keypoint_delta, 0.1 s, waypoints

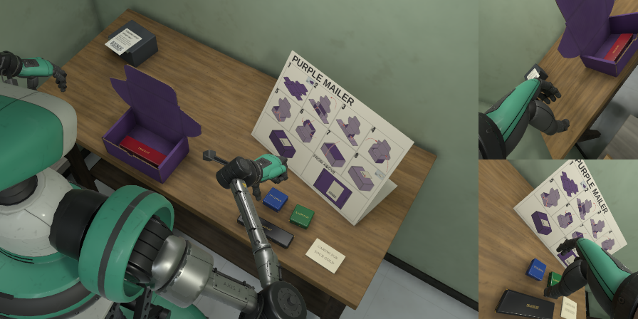R 77 1178 689, 21 98 -5, 61 -9 79, 83, tips 15 -3 124, 24 96 125, 7 95 125, -10 40 66, -21 39 59. L -550 1151 979, 1 100 0, -82 1 -57, 50, tips 15 -14 124, 21 -80 125, 4 -80 125, -13 -80 122, -27 -82 109. Base. Camera 2103, 0 84 54, 100 0 0

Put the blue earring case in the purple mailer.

R505520503505499508492502493t501508501i500496501m500496500r500500499l500500499 L501500500496500497503500502t500500500i500500500m500499500r500500500l500500500 B500500500
